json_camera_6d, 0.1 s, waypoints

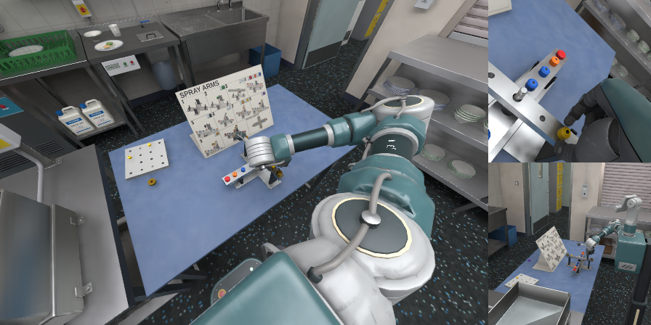R 115 12 647, 3 55 83, 73 -58 36, 10, tips 15 29 125, 15 65 125, 7 44 67, -10 42 59, -22 40 53. Base. Head -35 54. Camera 649, 0 -58 -81
{"arm": {"position": [0.115, 0.012, 0.647], "rotation": [-0.678, -0.600, 0.425, 0.734, -0.577, 0.357], "gripper": 0.010, "thumb": [0.015, 0.029, 0.125], "index": [0.015, 0.065, 0.125], "middle": [0.007, 0.044, 0.067], "ring": [-0.010, 0.042, 0.059], "little": [-0.022, 0.040, 0.053]}, "base": [0.000, 0.000, 0.000], "head": [-0.607, 0.949]}

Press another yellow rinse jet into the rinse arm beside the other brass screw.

{"arm": {"position": [0.116, 0.012, 0.647], "rotation": [-0.678, -0.600, 0.425, 0.734, -0.577, 0.357], "gripper": 0.010, "thumb": [0.015, 0.028, 0.125], "index": [0.015, 0.065, 0.125], "middle": [0.006, 0.043, 0.072], "ring": [-0.010, 0.040, 0.064], "little": [-0.021, 0.039, 0.058]}, "base": [0.001, 0.000, 0.001], "head": [-0.598, 0.947]}
